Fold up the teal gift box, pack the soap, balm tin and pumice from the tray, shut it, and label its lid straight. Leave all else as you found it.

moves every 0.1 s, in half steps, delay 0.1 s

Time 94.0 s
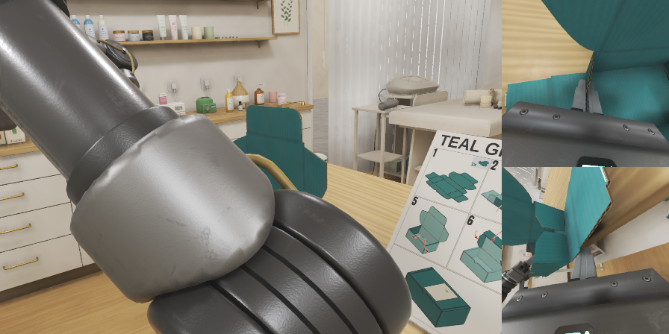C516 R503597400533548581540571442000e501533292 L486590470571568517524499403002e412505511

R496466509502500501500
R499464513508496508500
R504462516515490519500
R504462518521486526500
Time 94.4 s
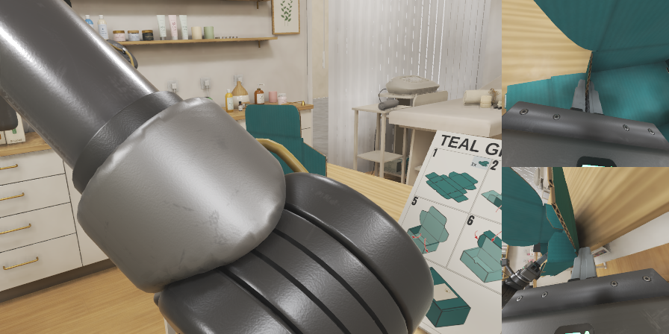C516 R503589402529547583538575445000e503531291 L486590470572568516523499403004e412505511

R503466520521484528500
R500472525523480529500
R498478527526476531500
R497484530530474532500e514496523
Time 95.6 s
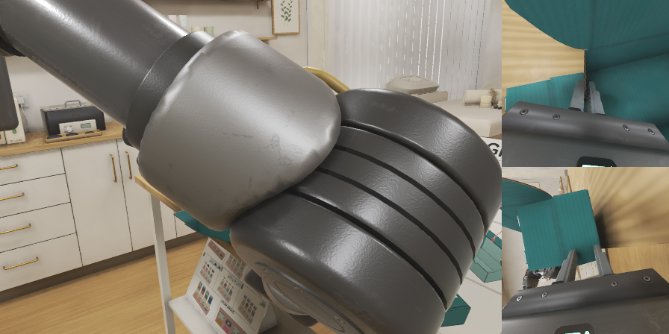C516 R503577412490527596518595475039e512522294 L486590470572567516523499403008e412505511

R496486507495498495500
hold
hold
hold
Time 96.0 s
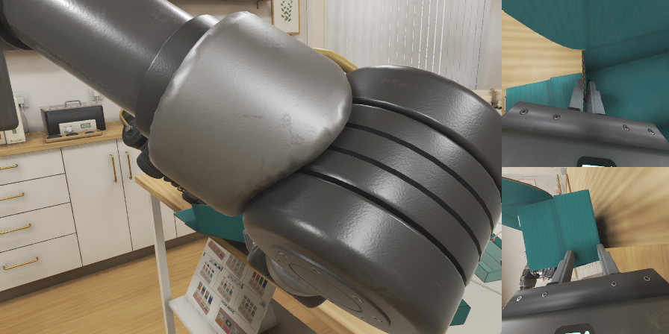C516 R502575413489530595520594473043e513519294 L486590470572567516523499403008e412505511

R496502509484498492503
R493502514469496483505
R492506516460494479500
R490510519458492479504
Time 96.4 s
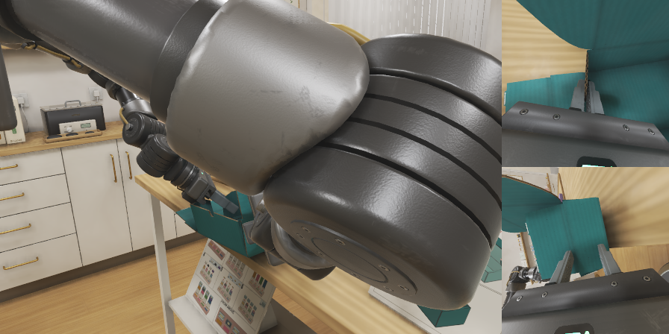C516 R502575413491542590527588461048e516516296 L486590470572568516522500402006e412504511

R493510520458494479500
R491512521458494479503
R489516523458494479500e535464594
R490520525458496477504e531464612
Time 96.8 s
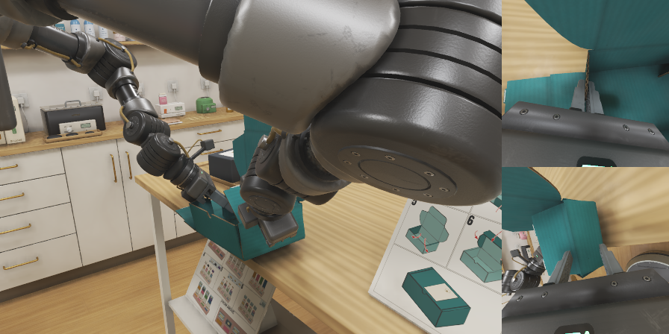C516 R502576414495567574540569440051e523508305 L486590471571569517523501403005e411504511

R491522523458498477500e525462622
R496522511456498478500
R499522506458498479500
R499526504458498477500
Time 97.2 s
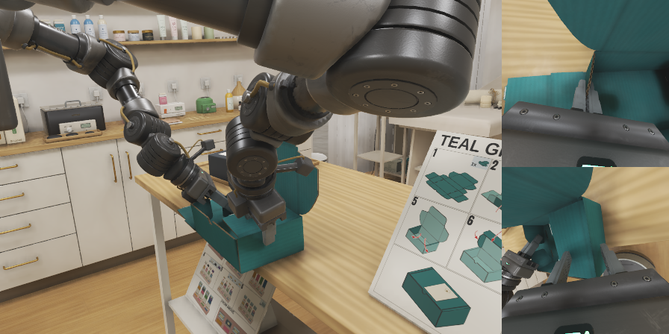C516 R500580418505585552550543425055e528500327 L486590470571569517523501403002e412504511

R501528504456500478500
R502526501456500478495
R506524499458500477500
R506526492459500477488e451486621
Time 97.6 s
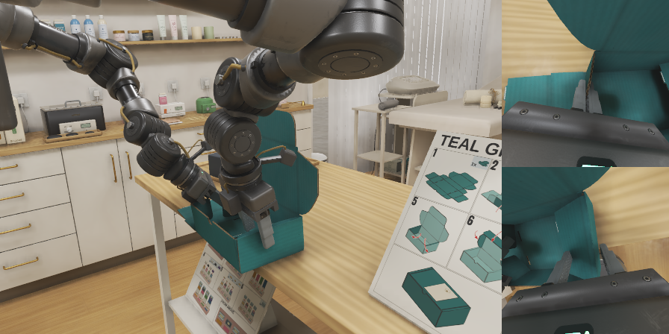C516 R499584419518595526554512417050e525494354 L486590470571569517523501403002e412504511

R511526485459500477500e444480616
R516522480463500476484e441474607
R515512484475500483500e461474569
R511502487490500494483e486482526
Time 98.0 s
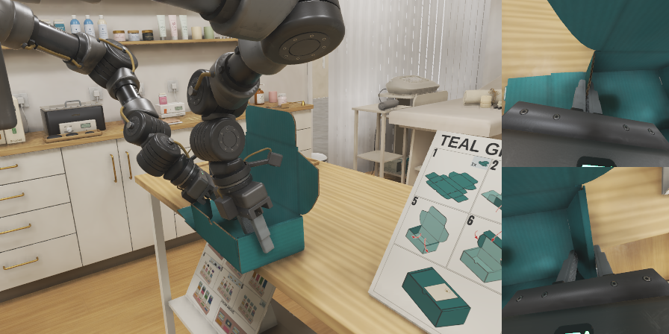C516 R501588416531595503554485417031e514490377 L486590470571569517523501403002e412504510

R511504487502500501500e510492489
R511506487508500506490e520496473
R508508490510498508490e524500463
R507508494512498507491e523506459
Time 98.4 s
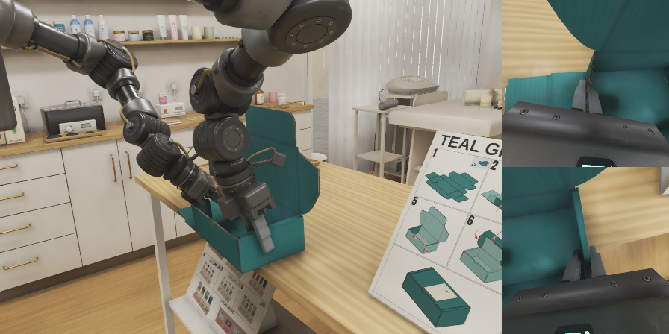C516 R502588415529595506553489416020e516487376 L486590470571568517523501403002e412504511

R505506495512500507500
R507504494512500507500
R505504495508498506500
R503502495
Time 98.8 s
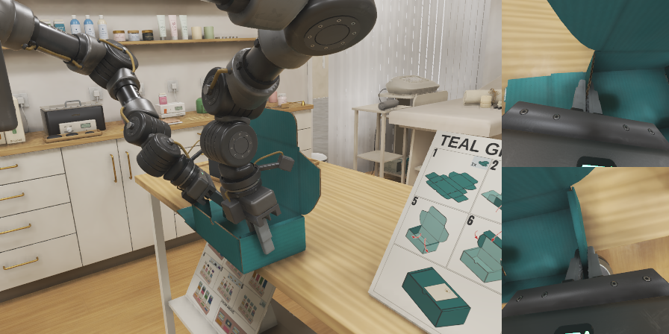C516 R502588415524596515554500416010e521487368 L486590469571569517523501403002e412505510

R501502496500500500497
R501502496500500500500
hold
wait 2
R503508497
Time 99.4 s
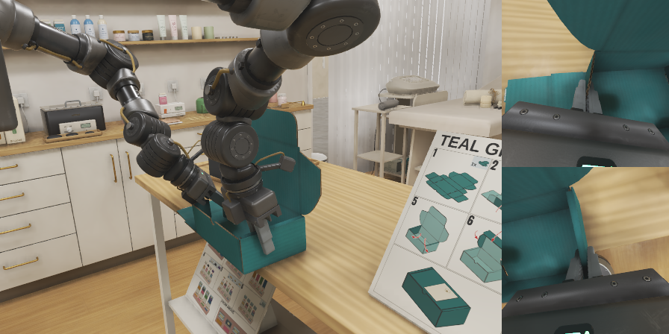C516 R502588415524596515553500415010e521488367 L486590469571568517523501403002e412505510

R503514497
R503520495
R503524497
R503528497
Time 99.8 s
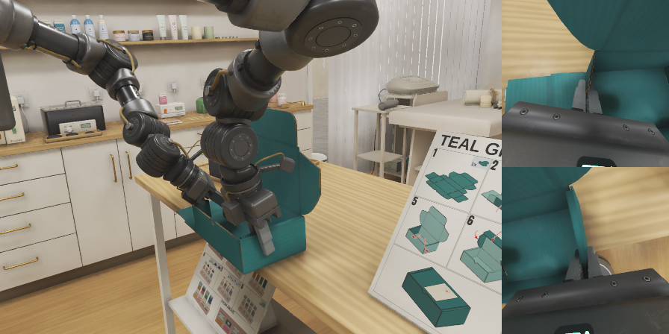C516 R502589415524596515553500415010e521488367 L486590469571568517522501403002e412505510

R503528497500496502515
hold
R503514497
hold
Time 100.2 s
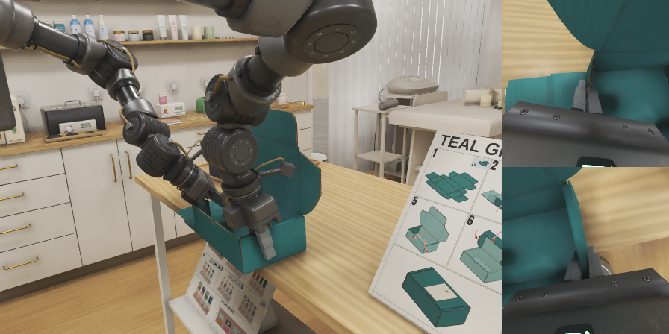C516 R503592414524596515554499416020e521490367 L486590469571568517523501403002e412505510

R502494501
R503462505499500504500
R511428510497500505500
R518410514497500505500
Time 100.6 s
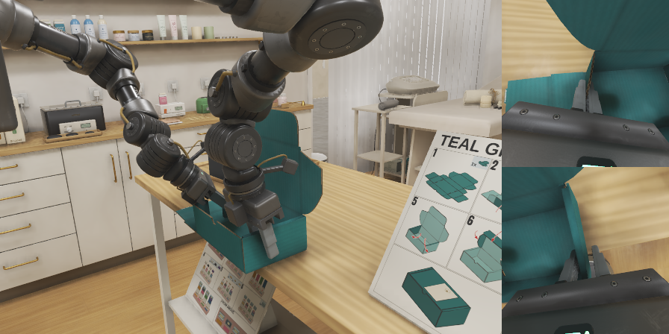C516 R503587415522596515554500416025e522488366 L486590469571568517523501403002e412505511

R520414514496500507475
R522448515496500507500
R521486518496500507500
R513514513
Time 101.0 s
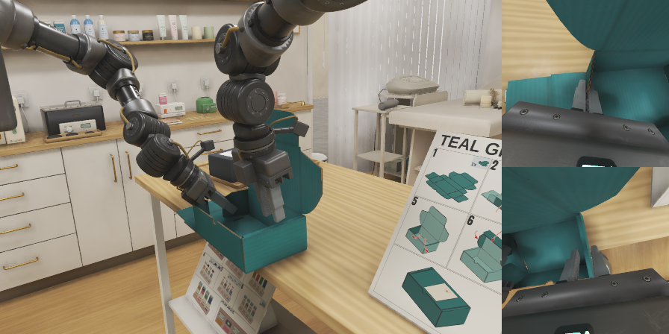C516 R507573417519597513554501416023e524476364 L486590469571568517523501403002e412505510

R508526506499500502500
R502530501e496512507
R500528502e497512505
R500522502
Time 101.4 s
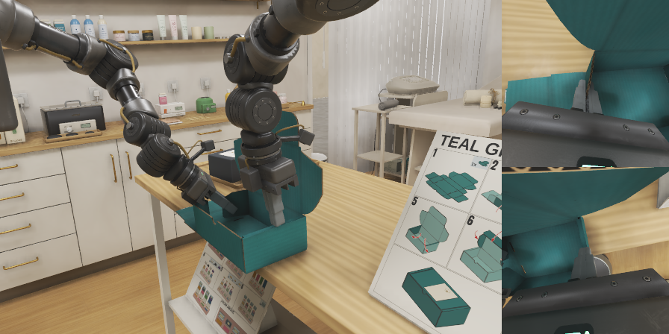C516 R508577418516598511554501416000e523478365 L486590469571569517523501403002e412505511

R502522500
R503504497504500493500
R503486495509500486530
R503482497
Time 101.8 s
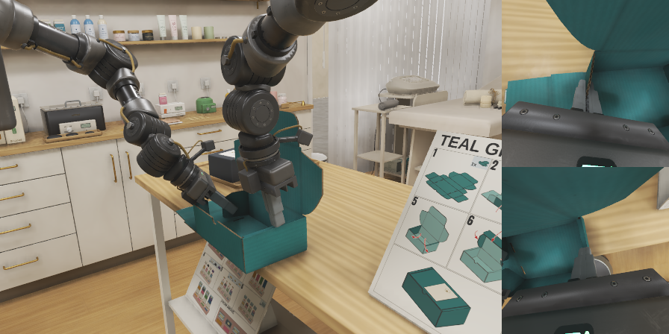C516 R508577418520597514554501416000e523479365 L486590469571569517522501403002e412505510

hold
R500498500
hold
hold
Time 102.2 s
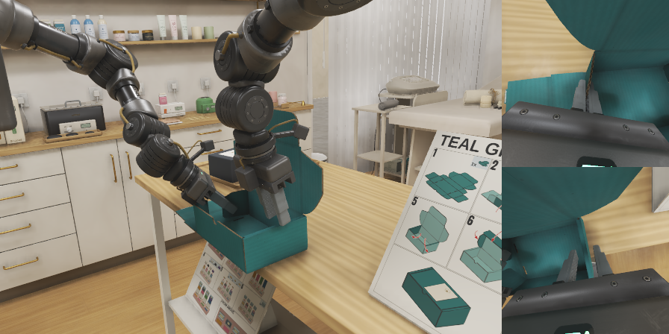C516 R509575418523596516554501416030e523477365 L486590469571568517523501403002e412505510

R502506501
R502530500
R502556501
R502570501
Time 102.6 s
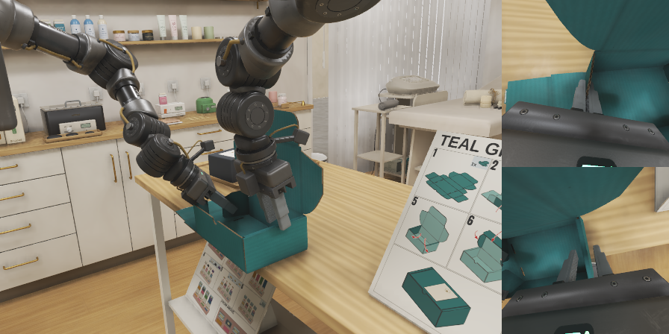C516 R509577418523596515554500416030e523479365 L486590469571568517523501403002e412505510

R502568501500500500470
R500544502
hold
hold
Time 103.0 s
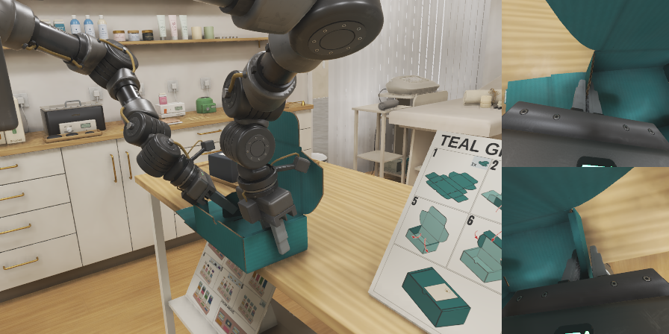C516 R509590418523596515554500416019e522489365 L486590469571569517523501403002e412505510

hold
hold
L503508503503500497520
hold
hold
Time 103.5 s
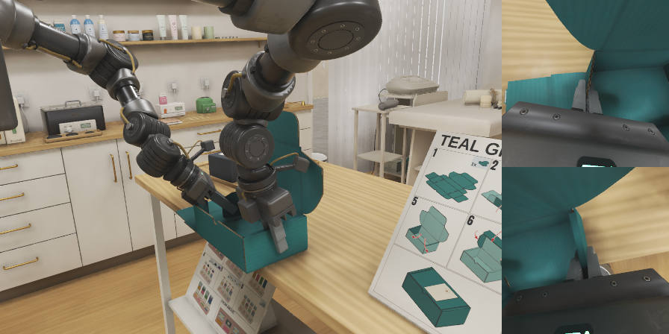C516 R509590418523596515554500416009e521489366 L486590469571568517523501403003e412505510

hold
L502508501
hold
L500502500
L483472496e473502515
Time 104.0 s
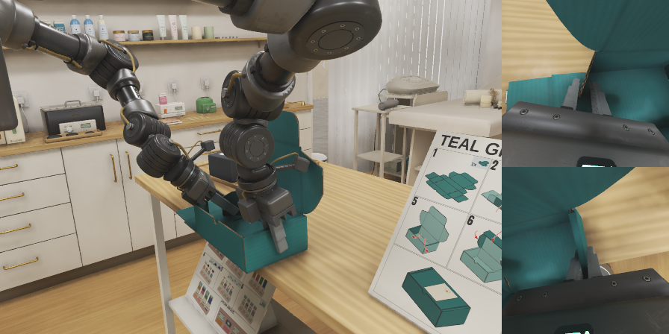C516 R509590418523596515554500416009e521489366 L486590470571568518523501403022e412505510

L464438494501504498509e452486532
L461434509501522498500e429470546
L468450528501542496520e412458552
L478476546501558496500e397464549
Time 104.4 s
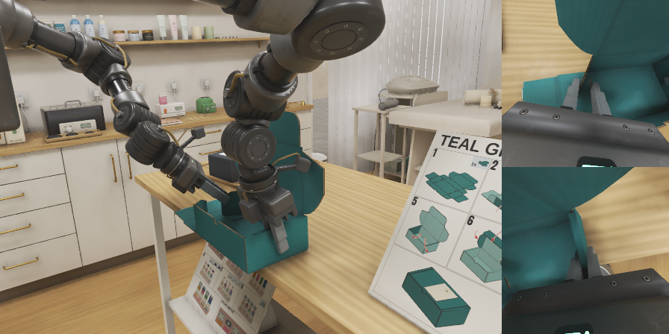C516 R509590418523596515554500416009e522489365 L480581470572568514517502402029e404502516

L482494556499568496517
L484504555499570496500
R502500500 L484506545500568498528e454476515
L484510527500560498500
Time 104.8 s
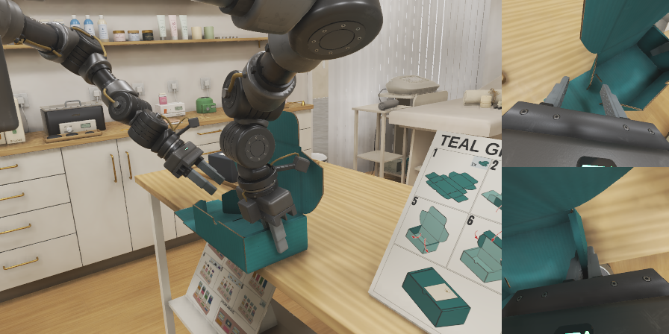C516 R509590418523596515554500416009e522489365 L476579480573566482473503404059e386494524

L484514512500552498536
L488516503500548498500
L491514504500544498500
L492510502500528500500
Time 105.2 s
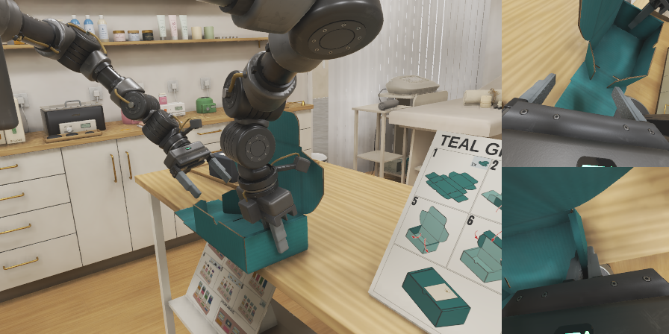C516 R509590418523596515554500416009e521489365 L473581484563565457442503419105e385492525

hold
L498500499
hold
hold
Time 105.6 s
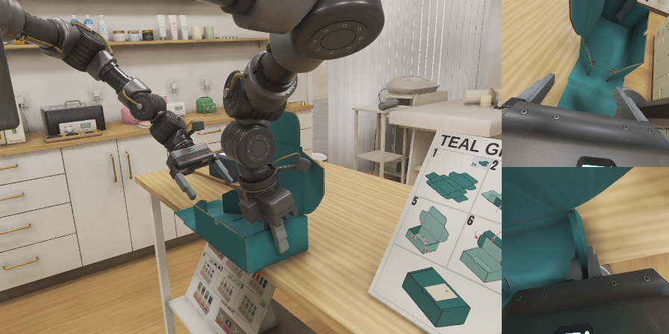C516 R509590418523596515554500416009e522488365 L472582484555565447429504430109e388492524

hold
hold
R500500498
hold
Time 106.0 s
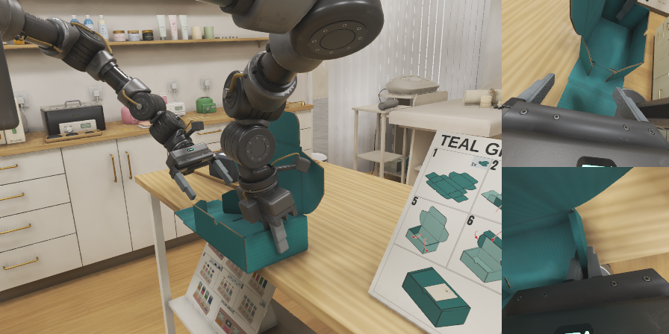C516 R509590418523596515554500416009e522489365 L472582484555565448429504430109e388492524

hold
hold
L509510486500502500500
L517518469500504502500
L522522462499504502500
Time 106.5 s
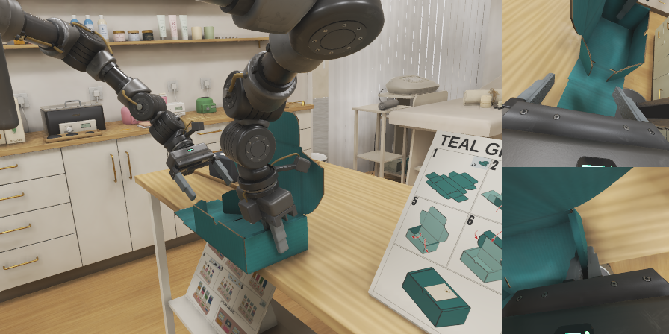C516 R509590418523596515554500416009e522489365 L472582484555565448429504430109e389492524

L522520462499502502488
L524512461500496502500
L522504462502490501463
L507500468502490500500
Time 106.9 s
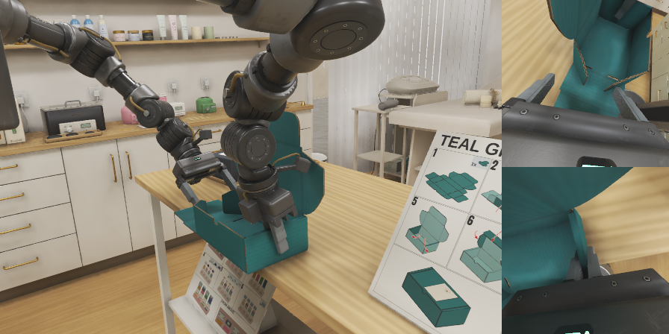C516 R509590418523596515554500416009e522489365 L477587477553565446428502431109e395496521

L492500473502496500460
L489500472504508501469
L494500465509520502471
R500500500 L509500459513528503500e560478484
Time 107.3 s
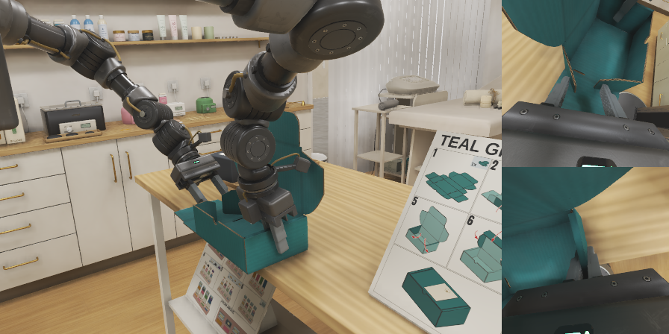C516 R509590418523596515554500416009e522489365 L477587469554567449430503429051e396497521

L518500455516530506510
L526498455517520512500
L525500459518506514537
L521500466517500512500
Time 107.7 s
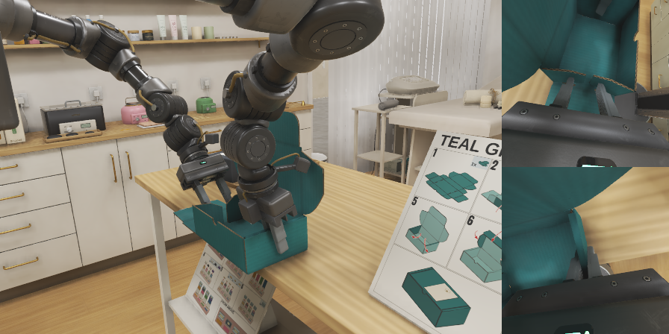C516 R509590418523596515554500416009e522489365 L480587460542574448418506443047e409492516

L514500474514500507538
L512500481507500504500
L509500486
L506500490
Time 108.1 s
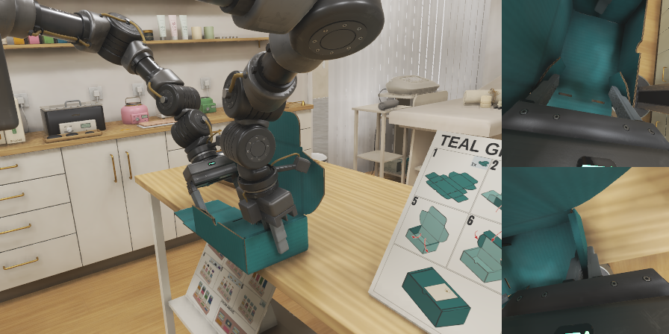C516 R509590418523596515554500416009e522489365 L484587455537582455417506444098e418489512

L501500498500500500490
L494500508498500499473
L488498517497500497490
L483500525495500495490e462510521
